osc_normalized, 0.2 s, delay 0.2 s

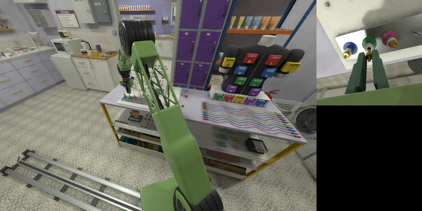R 920 211 932, 1 0 -100, -52 -85 0, 13. Base. Head -16 40. Camera 22 172 1495, 74 -21 -64, -27 -96 0

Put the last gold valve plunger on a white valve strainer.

[0.001, 0.000, -0.009, 0.000, 0.000, 0.000, 0.79, 0.000, 0.000, 0.000, 0.000, 0.000]
